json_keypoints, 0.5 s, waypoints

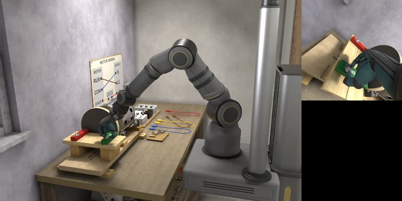R 548 -6 137, -1 -1 -100, 99 -17 -1, 9, tips 14 23 91, 15 53 92, 6 37 57. Base. Camera -3 1042 612, 30 -92 -26, -95 -31 -2
{"arm": {"points": [549.7, -4.0, 256.9, 534.1, -3.1, 137.1, 562.6, -8.1, 136.8], "thumb": [14.5, 23.3, 91.1], "index": [14.7, 52.8, 91.6], "middle": [5.7, 36.9, 56.7]}, "base": [0.0, 0.0, 0.000]}

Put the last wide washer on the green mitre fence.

{"arm": {"points": [549.6, -4.0, 256.9, 532.8, -2.9, 137.0, 563.7, -8.2, 136.7], "thumb": [14.4, 21.3, 91.1], "index": [14.7, 54.7, 91.6], "middle": [5.8, 36.9, 56.8]}, "base": [0.0, 0.2, 0.000]}
